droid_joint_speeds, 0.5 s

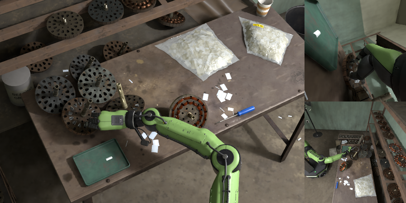R joints -10 105 76 23 67, 587 -568 47, 72 -25 -65, 64 58 50, 24, tips 15 20 124, 15 74 126, 6 44 74, -10 40 66. Torso joints 208. Camera 177 244 1447, 14 -56 -82, -96 -28 3

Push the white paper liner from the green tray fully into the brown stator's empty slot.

[0.02, -0.05, 0.04, -0.08, -0.02, 0.75, 0.000, 0.000, 0.000, 0.000, 0.000, 0.000, 0.000, 0.000, 0.000, 0.000, 0.000, 0.000, 0.000]
